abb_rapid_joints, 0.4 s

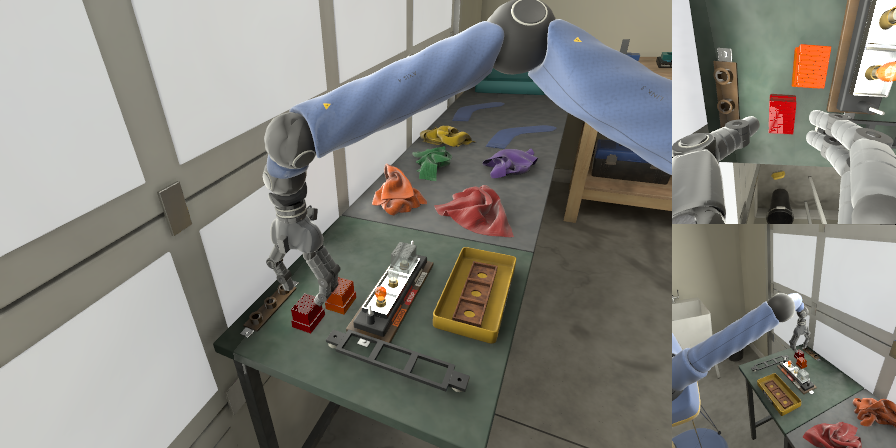R joints 121 9 -123 80 -70 35 -28, 868 10 897, -1 -1 -100, -99 -11 1, 64, tips 0 -44 177, 15 42 178, -15 42 178. Torso joints 477. Base. Camera 373 522 1465, 53 -68 -51, -82 -57 -9
MoveAbsJ [120.7,9.0,-122.6,79.9,-69.5,34.6,-28.4], vmax, fine, tool0;
g_MoveTo 64.3;
Set_thumb [0.0,-44.4,176.5];
Set_index [15.2,42.5,178.0];
Set_middle [-15.2,42.4,178.4];
Set_torso [476.7];
Set_base [0.0,0.0,0.0];

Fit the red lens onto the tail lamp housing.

MoveAbsJ [119.6,9.3,-122.2,80.3,-68.6,33.2,-27.7], vmax, fine, tool0;
g_MoveTo 65.1;
Set_thumb [0.0,-44.7,176.6];
Set_index [15.2,43.1,178.0];
Set_middle [-15.2,43.5,178.4];
Set_base [0.1,0.1,0.0];
